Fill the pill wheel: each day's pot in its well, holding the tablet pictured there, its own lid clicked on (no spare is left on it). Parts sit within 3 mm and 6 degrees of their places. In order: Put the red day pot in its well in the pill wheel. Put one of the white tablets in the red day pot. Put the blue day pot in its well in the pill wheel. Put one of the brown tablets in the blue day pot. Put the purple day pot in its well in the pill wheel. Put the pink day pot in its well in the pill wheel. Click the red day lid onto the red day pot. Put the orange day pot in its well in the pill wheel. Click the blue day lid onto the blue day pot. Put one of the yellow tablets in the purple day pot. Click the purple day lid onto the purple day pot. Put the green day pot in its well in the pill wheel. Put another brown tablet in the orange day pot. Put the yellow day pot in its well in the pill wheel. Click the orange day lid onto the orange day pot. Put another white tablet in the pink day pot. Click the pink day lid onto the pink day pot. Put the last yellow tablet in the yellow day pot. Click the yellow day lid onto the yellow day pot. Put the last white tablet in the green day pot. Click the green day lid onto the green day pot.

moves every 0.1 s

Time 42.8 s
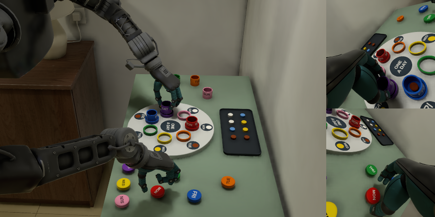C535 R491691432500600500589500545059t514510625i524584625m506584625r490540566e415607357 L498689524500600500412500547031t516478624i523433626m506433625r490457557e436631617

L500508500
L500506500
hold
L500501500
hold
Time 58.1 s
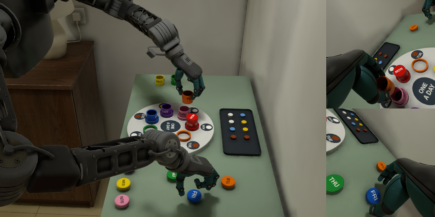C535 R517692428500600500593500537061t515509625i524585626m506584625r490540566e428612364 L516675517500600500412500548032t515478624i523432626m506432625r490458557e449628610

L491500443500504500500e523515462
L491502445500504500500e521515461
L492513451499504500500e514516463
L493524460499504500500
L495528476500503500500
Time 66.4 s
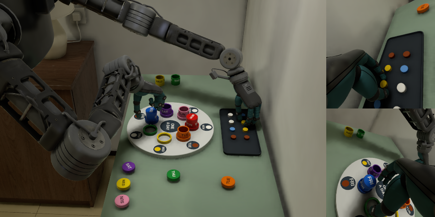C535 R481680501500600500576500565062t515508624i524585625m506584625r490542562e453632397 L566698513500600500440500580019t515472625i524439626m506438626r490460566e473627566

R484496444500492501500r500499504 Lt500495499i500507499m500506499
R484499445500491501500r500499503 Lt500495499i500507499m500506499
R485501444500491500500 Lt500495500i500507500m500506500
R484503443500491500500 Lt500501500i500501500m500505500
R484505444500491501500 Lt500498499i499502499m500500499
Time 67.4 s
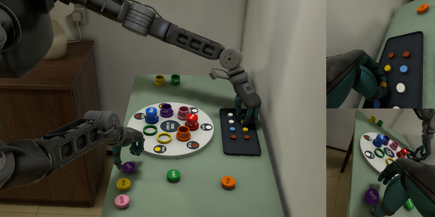C535 R469691456501600500555500583060t515509624i523584625m506585626r490540566e419609359 L566698513500600500440500580010t515469624i524445626m506443625r490459563e473627566

R500506500500499501500 L500499500
Re504497500 L499491500
R500500500500500500500 L498480500
L490471503500497500500
L478468504500495500500e490496546
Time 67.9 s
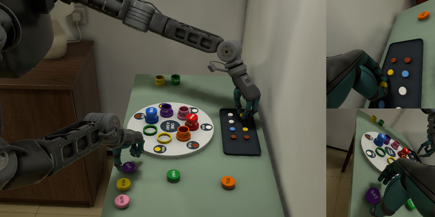C535 R469692456500600500555500584060t515509624i523584625m506585626r490540566e420609360 L563689514500600500438500579010t515469624i524444626m506443625r490459562e473626573

L463475507500493500500
L452483507499493500500
R500500500 L445492508499493501500
L443496508499493501500
L444498508499493501500
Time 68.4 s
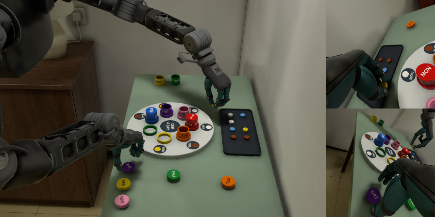C535 R469692456500600500555500584060t515509624i523584625m506585626r490540566e420609360 L537683518500600500429500570010t515469624i524444626m506443625r490459562e460627599

L444499508499493500500e471499534
L444499508500493500500
L444500508500493501500
L445501508499493501500
L447503508499493501500
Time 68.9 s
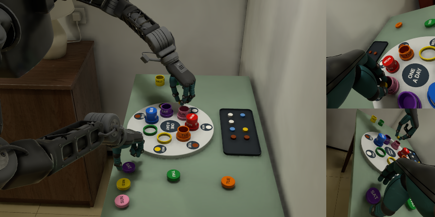C535 R469692456500600500555500584060t515509624i523584625m506585626r490540566e420609360 L508683523501600500420501560010t515469624i524444626m506443625r490459562e445627615

L458507506500494501500
L473511504500495501500
L487509502500497500500
hold
L499501500
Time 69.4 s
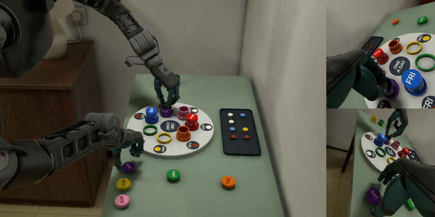C535 R469692456500600500555500584060t515509624i523584625m506585626r490540566e420609360 L498687525500600500416500555010t515469624i524444626m506443625r490459562e437628619

hold
L500500499
L501500499
L502500498
hold
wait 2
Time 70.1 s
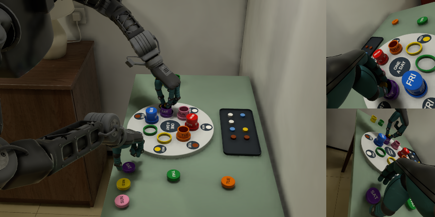C535 R469692456500600500555500584060t515509624i523584625m506585626r490540566e420609360 L498687524500600500417500555010t515469624i524444626m506443625r490459562e437628619

R501507500t500506500i500495500m500495500 Lt500498500
R501513500 Lt500499500i500501500m500501500
R500516500i500495500m500495500 L500501500t500502500i500498500m500498500
R499514500t500504500i500495500m500495500 Lt500503500i500496500m500496500
R500509499t500504500i500495500m500495500 Lt500507500i500491500m500490500
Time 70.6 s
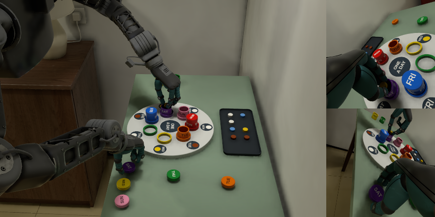C535 R469697456500600500555500584048t516515624i523578625m506579626r490540566e421612361 L498687524500600500417500555014t515471624i524443626m506442625r490459562e437628619

R500503500i500495500m500494500 L501499500t500518500i500480500m500480500r500500502
Rt499504500i500495500m500494500 L502494501t500519500i500476499m500480500r500500503
Ri500495500m500494500 L505489503t500513500m500483500
Rt500504500i500495500m500494500 L514489507r500500502
Rt500504500i500495500m500494500 L522493511i500497500
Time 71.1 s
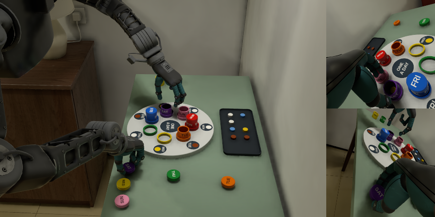C535 R469698456500600500555500584036t515520624i523571626m506570626r490540566e421612361 L501684525500600500417500555058t515490624i524417625m506418625r490460565e438626619

Rt500499500i500499500m500497500 L522496511
R500499500t500504500i500498500m500498499r500500499 L516499509
R500494500t501507499i500498499r500500497 L509500505
R500488500t501509499i500497499m500497499
R500483500i500496499r500500497
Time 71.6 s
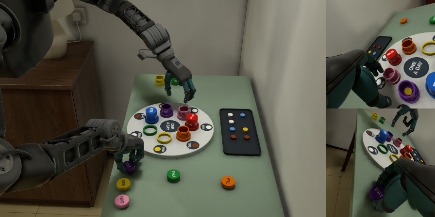C535 R469696456500600500555500584034t515520624i524569625m506569626r490540563e421611361 L508683529500600500417500555059t515490624i524416625m506416625r490460566e440625620

R500482500t500507499m500496499r500500497
R500487500
R500495500r500501498
hold
hold
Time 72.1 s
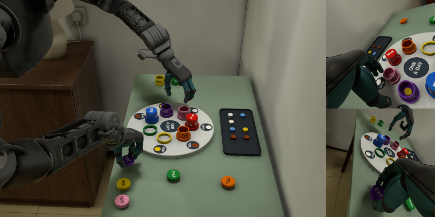C535 R469690456500600500555500584034t515520624i524569625m506568626r490541560e420609360 L508683529500600500417500555059t515490624i524416625m506416625r490460566e440625620

R500490500500501500500 L499501509500497500500
R501479503500503500500 L499502521500495500500e491489512
R507474517500503500500 L499504537500494500500e484481519
R514477533500503500500 L500504548500493500500e479475522
R520486547500503500500 L500504555500493501500
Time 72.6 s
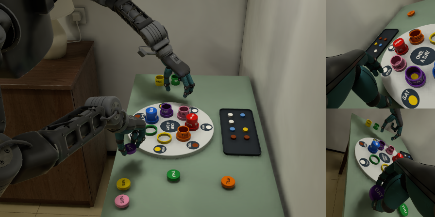C535 R471681463500600500558500581033t515520624i524569625m506568626r490541560e425610362 L508684543500600500412500548059t515490624i524416625m506416625r490460566e433618627

R522495552500503500500e548525535 L499504556500494501500
R523499554500503500500e547525541 L498505555500494500500
R523500554500503500500e543523545 L499504555500493500500
R523500555500504499500e539521548 L499505555500493500500
R523500555500504499500e535518550 L499505552501494500500
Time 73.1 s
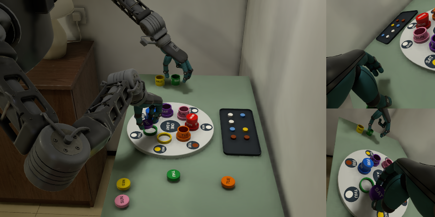C535 R483680490500600500563501578033t515520624i524569625m506568626r490541560e448622383 L508686572500600500407500537059t515490624i524416625m506416625r490460566e422603635

R523499554500503499500e531514551 L499504541501495500500
R523500553500503500500e526511552 L500502528500496500500
R522501552500503500500e522509553 L500501514
R520502550501503499500e517507550
R515508536501502499500 L499501500
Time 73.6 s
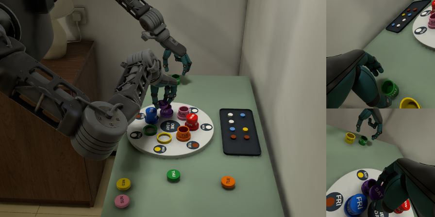C535 R495680518500600500567501574033t515520624i524569625m506568626r490541560e462628410 L507687585500600500405500531059t515490624i524416625m506416625r490460566e418597637

R509513520500502499500
R504511507
hold
R500500500
hold
hold
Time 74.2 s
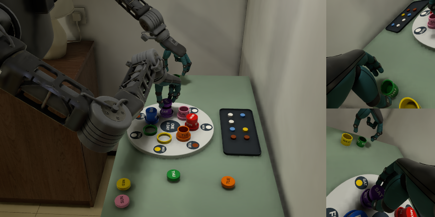C535 R498684524500600500568500573033t515520624i524569625m506568626r490541560e463630417 L507688585500600500405500531059t515490624i524416625m506416625r490460566e418597637

hold
R500502500t502515497i499493498m500492497r500500499
R500505500t503525493i498487497m500487495
R500507500t504534489i497483495m499484493r500501498
R500507500r500501498
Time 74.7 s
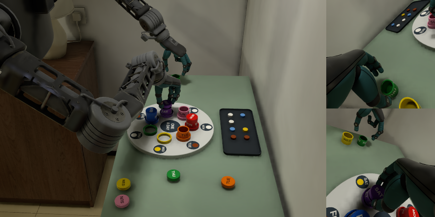C535 R498686524500600500568500573031t515522624i524568625m506568625r490542559e462630417 L507688585500600500405500531059t515490624i524416625m506416625r490460566e418597637

R500509500i498483495m499484493r500501498
R500512499r500501498
R499514499
R498516498
R498516498
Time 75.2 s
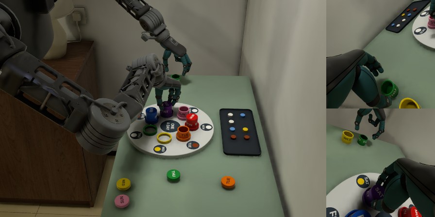C535 R498688524501600501568499573031t515520624i524567625m505566624r490543556e461631417 L507688585500600500405500531059t515490624i524416625m506416625r490460566e418597637

R498514498
R498508498
R499502498
R499502498
R499502499 L500499500
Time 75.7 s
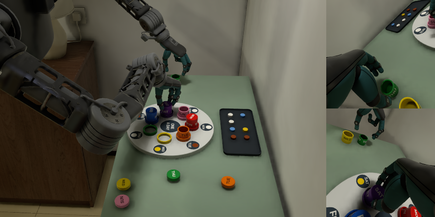C535 R498687524500600500568500573031t515521624i524567625m505566624r490543556e462631417 L507688585500600500405500531059t515490624i524416625m506416625r490460566e418597637

hold
hold
Rt502526493i498488497m500488496 L499508500t500494500i500505500m500505500
R499501499t500509499i499496499m500496499 L499516500
R499500499t500499500i500501500m500501500 L499520500i500505500m500505500
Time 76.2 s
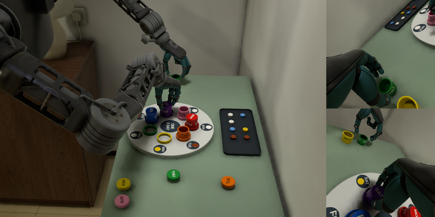C535 R498687524500600500568500573033t515520624i524568625m505567625r490543556e461631417 L507692585500600500405500532050t515485624i524420625m506421625r490460566e418598637

R500499499t500497500i500503500m500503500 L500517500t500496500i500505500m500505500
R502492499t500496500i500505500m500505500 L500510500t500496500i500505500m500505500
R507484496t500493500i500510500m500511500r500498504 Lt500496500i500505500m500505500
R521482489500501500500t500496500m501509500r500497506e507485492 Lt500496500i500505500m500505500
R535486481t500499500i500505500r500497507 Lt500496500i500505500m500505500
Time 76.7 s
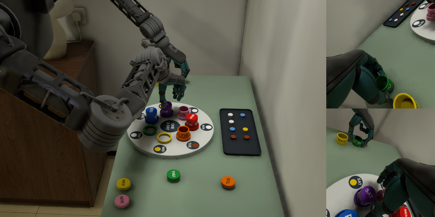C535 R501682522500600500569500573049t515513625i524577625m505577625r490541559e463628415 L507695585500600500405500531039t515481624i524427625m506427625r490460566e419601636

R544491475500502500500r500499506 Lt500496500i500505500m500505500
R545495474500502500500 Lt500496500i500505500m500505500
R546498473500502500500t500501500 Lt500501500i500505500m500502500
R546500473500502500500r500500501 L500498500t500496499i499502499m500501499
R546501474500502500500e505490499 L500491500t501491498i499502499m500502499r500500497
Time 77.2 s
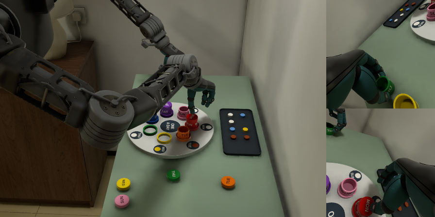C535 R525680508500600500571500570049t515515624i524578625m506578625r490540565e465622411 L507695585500600500405500531033t515480625i524432626m506432625r490460566e419601636

R546501474500502500500e506489502 L500480500m500502499
R547503474500502500500 L500466497500501500500t501492499m500503499r500500497
R545506475 L498457491500503500500t501494499i500504499m500504499r500500497
R539516478500502500500 L494462476500504500500
R533524481500502499500 L490473461500504500500r500500497
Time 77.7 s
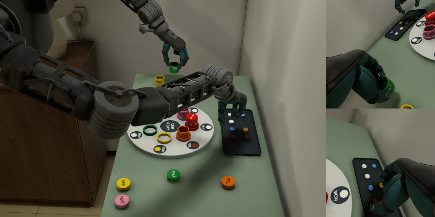C535 R550684494499600500574501568049t515515624i524578625m506578625r490540566e468619416 L505677578500600500406500535032t515478624i524431625m506431625r490459561e416593638

R519527488500502499500 L487486450500504500500
R507523495 L486495448500504500500t500492499r500499498
R500514500 L486499447499504500500
L486500447499504500500r500499499
L486500446500504500500r500499499
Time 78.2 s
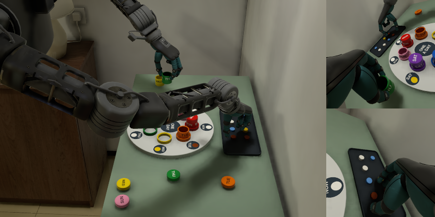C535 R553692492500600500574500567049t515515624i524578625m506578625r490540566e467623421 L498675551500600500409500542032t515478624i524431625m506431625r490458558e423604635

L486500447500503500500
L486499447500503500500e525535479
L486500447500504500500e527534475
L487499447500504500500
L486500447499504500500
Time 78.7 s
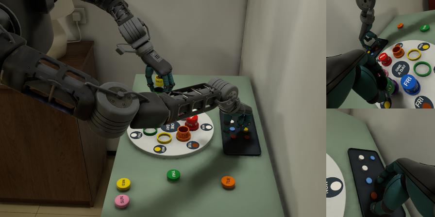C535 R553692492500600500574500567049t515515624i524578625m506578625r490540566e467623421 L491675523500600500412500548032t515478624i524431625m506431625r490458558e436623622

L486500447499504500500
L486503448500504500500
L488513454500503500500
L490524463500503500500
R500500500 L494529479500503500500e502513483
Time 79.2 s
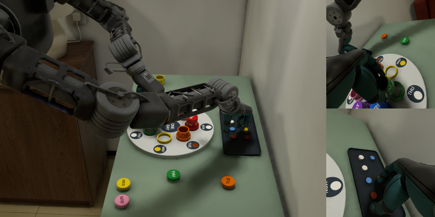C535 R553692492500600500574500567049t515515624i524578625m506578625r490540566e467623421 L485680501500600500415500553032t515478624i524431625m506431625r490458558e445640603

L497524492500503500500
L500514500
hold
hold
hold
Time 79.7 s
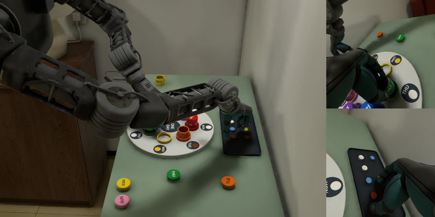C535 R553692492500600500574500567049t515515624i524578625m506578625r490540566e467623421 L484687499500600500416500555032t515478624i524431625m506431625r490458558e444641602

L500503501t501490498i499504499
L500506501t501486497i499507499m500507498r500500499
L500508501t501485497
L500509500r500499499
L500509500
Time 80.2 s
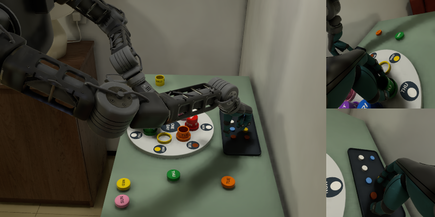C535 R553692492500600500574500567049t515515624i524578625m506578625r490540566e467623421 L484690499500600500416500555031t515477624i524431625m507432625r490458557e443642602

L500506500
L500503500
hold
hold
hold
R500504500t500505500i500495500m500496500 Lt501493499i499504499m500504499
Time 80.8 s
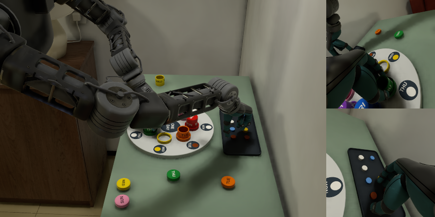C535 R553692492500600500574500567049t515515624i524578625m506578625r490540566e467623421 L484692499500600500416500555031t515477624i524431626m507432625r490457557e443642602

R500508500 Lt499500500i500501500m500501500
R499511500t500505500i500495500m500496500 Lt500502500i500498500m500498500
R500511500t500505500i500495500m500496500 L500498500t500504500i500495500m500496500
R500510500i500495500m500496500 L500490501t500509500i500488500m500488500r500501502
R500508501t500504500i500495500m500496500 L501480505t500512500i500486500m500485500r500501505
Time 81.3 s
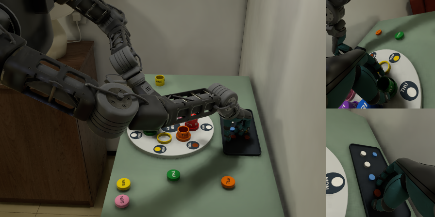C535 R553697492500600500574500567033t515522625i524570625m506571625r490540566e467625423 L484689499500600500417500555046t515484625i524423626m507424626r490457558e443642602

R500505500t500505500i500495500m500496500 L503475521500497500500t500509500i500490500m500489500r500501505
Ri500495500m500496500 L503476539500495500500t500504500r500501505
Rt499505500i500495500m500496500 L503484552500494500500r500501504
Rt499505499i500495500m500496500 L504492556500494500500r500502504e477464543
Rt500506499i500495500m500496500 L504498557500493500500m500501500e475460541
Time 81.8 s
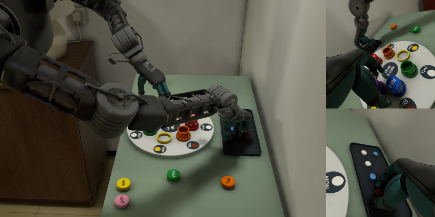C535 R553698492500600500574500567021t515528624i524562625m506565625r490540566e466625423 L486680522500600500412500547060t514490625i524416626m507416626r490460565e437629618

Rt500505500i500495500m500496500 L505500558500493500500
Ri500495500m500496500 L504501558500494501500
Rt500503500i500495500m500496500 L504501557500494501500
Rt500505500i500495500m500496500 L504501557501494500500
Rt500501500i500499500m500496501 L504501557501494500500
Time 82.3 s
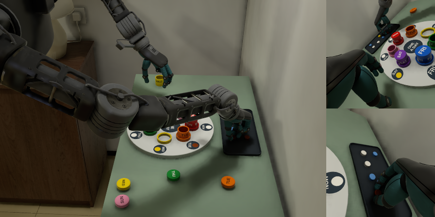C535 R553698492500600500574500567012t515532625i524557626m506560625r490540566e467625423 L488680549500600500407500537059t514490625i524416626m507417626r490460566e422606635

Rm500496501 L504501558500494500500
Rm500495500 L505502558500493500500
Rt500503499i499497499m500499499 L505506556500493501500
R499500500t501507499i499496499m500499499r500500499 L504511551500494501500
R499492500t501506499r500501498 L502516536500495500500
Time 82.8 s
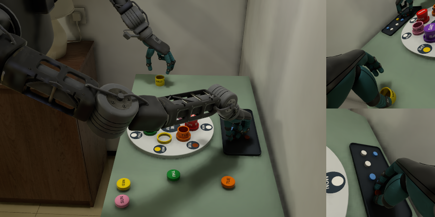C535 R553698492500600500574500567010t515532625i524557626m506557626r490540565e466625423 L491683581500600500403500525059t514490625i524416626m507417626r490460566e412586639

R498483500r500500497e503490490 L500518519500496500500
R490472499500502500500m500498499r500500497 L500513505
R477469498500504500500
R462476498500506501500
R453486498500506501500
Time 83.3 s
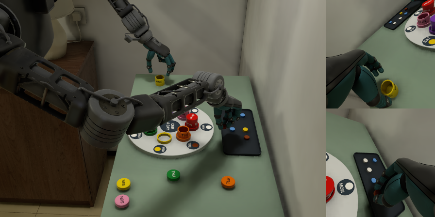C535 R544686491500600500578500563010t515532625i524557626m506557625r490540562e465621410 L491687583500600500403500523059t514490625i524416626m507417626r490460566e412587639

R449494499500505500500 L500500500
R448498499500505500500
R449500498500505501500e484507476
R453502498500505501500e485506480
R464504499500504501500
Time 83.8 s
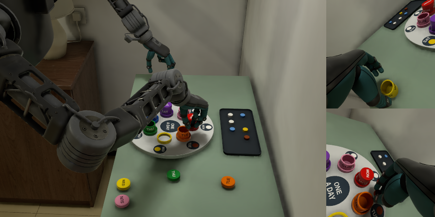C535 R516685490500600500584500554010t515532625i524557626m506557625r490540562e457625396 L491687583500600500403500523059t514490625i524416626m507417626r490460566e412587639

R476505500500503501500
R489504500
hold
Rt500505498r500501499
hold
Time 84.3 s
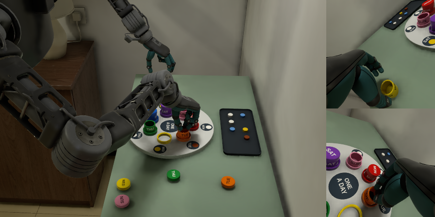C535 R512686490500600500585501553010t515533625i524557626m506557625r490541561e454627394 L491687583500600500403500523059t514490625i524416626m507417626r490460566e412587639

R500500501
R500500502
R500500502
hold
hold
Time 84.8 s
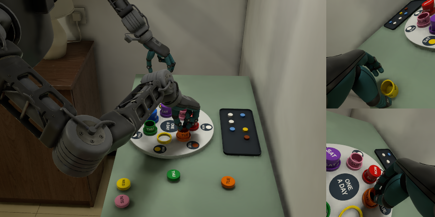C535 R512686491500600500585501553010t514532624i524557626m506557625r490541561e455627395 L491687583500600500403500523059t514490625i524416626m507417626r490460566e412587639

Rt500504499i500498499m500499499 L500508501t501496500i499504500m500505500
Rt500501500i500499500m500499500 L500516501
Rt500499500i500501500m500501500 L500519500t500496500i500505500m500506500
R499500500t500497500i500503500m500503500 L500517500t500496500i500505500m500506500
Rt500495500i500505500m500505500 L500510500t500496500i500505500m500506500
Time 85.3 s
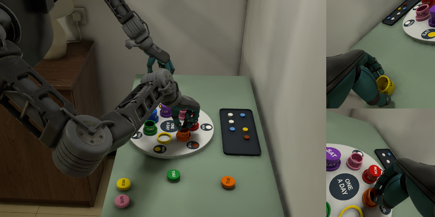C535 R511686491500600500585501553014t514530624i524559626m506559625r490541561e455627395 L491695584500600500403500523047t515485625i524422626m507424626r490460566e413592638

R500500500t501484500i499515499m500518500r500499502 Lt500496500i500506500m500506500
R504495499t501478500i499520500m500525500r500499504 Lt500496500i500506500m500506500
R509490496t501483500i499519500m500519500 Lt500496500i500506500m500506500
R518489491i500514500m500511500r500500503 Lt500495500i500506500m500506500
R526493486t500498500 Lt500495500i500506500m500506500
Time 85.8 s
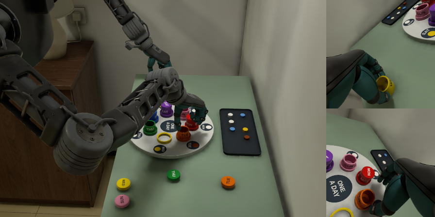C535 R515683489500600500585501553058t515510625i523581626m506583626r490540565e455625394 L491695584500600500403500523034t515481625i524430626m507432626r490460566e414592638

R526497486m500501500 Lt500499500i500506500m500501500
R519499490 L500499500t500497499i500502499m500502499
R510500495 L499495500t500491498i500503499m499504498r500499498
L500489501t501489498r500500497
L500483501
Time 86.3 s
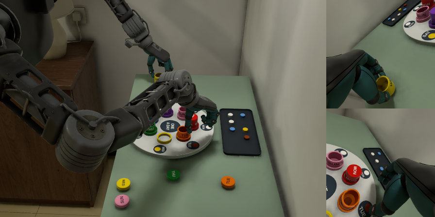C535 R524682484499600500585501553060t515509625i524584626m506584626r490540566e456623394 L491693584500600500403500523032t515480624i524433626m506434626r490460564e413591639

L500481500i499504499m500505499r500500497
L500487500t500492499r500500497
hold
Lr500500497
hold
R500500501500501499500
